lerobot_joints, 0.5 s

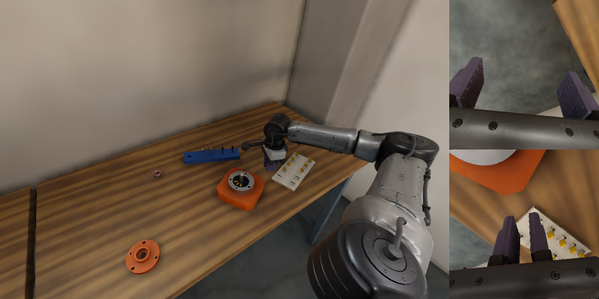R joints 101 124 -108 107 -98 83 -41, 165 -676 956, 0 0 -100, 43 -90 0, 16. L joints 101 27 -86 97 101 -98 71, 517 82 1158, 0 0 -100, 0 -100 0, 94. Torso joints 358. Base. Head -75 40. Camera 182 -82 1517, 20 -74 -65, -97 -26 0
{"right_j1.pos": 101.2, "right_j2.pos": 123.8, "right_j3.pos": -108.1, "right_j4.pos": 107.1, "right_j5.pos": -98.3, "right_j6.pos": 83.5, "right_j7.pos": -41.0, "right_grip.pos": 17, "left_j1.pos": 100.6, "left_j2.pos": 26.9, "left_j3.pos": -86.0, "left_j4.pos": 96.6, "left_j5.pos": 100.5, "left_j6.pos": -97.6, "left_j7.pos": 70.7, "left_grip.pos": 100, "t1.pos": 357.9, "forward.pos": 0.0, "left.pos": 0.0, "turn_left.pos": 0.0, "pan.pos": -75.0, "tilt.pos": 40.2}

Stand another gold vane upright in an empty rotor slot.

{"right_j1.pos": 104.2, "right_j2.pos": 127.2, "right_j3.pos": -111.4, "right_j4.pos": 95.6, "right_j5.pos": -99.5, "right_j6.pos": 81.1, "right_j7.pos": -13.3, "right_grip.pos": 17, "left_j1.pos": 100.5, "left_j2.pos": 26.9, "left_j3.pos": -86.0, "left_j4.pos": 96.6, "left_j5.pos": 100.4, "left_j6.pos": -97.5, "left_j7.pos": 70.7, "left_grip.pos": 100, "t1.pos": 359.3, "forward.pos": 0.0, "left.pos": 0.0, "turn_left.pos": 0.0, "pan.pos": -74.9, "tilt.pos": 40.2}
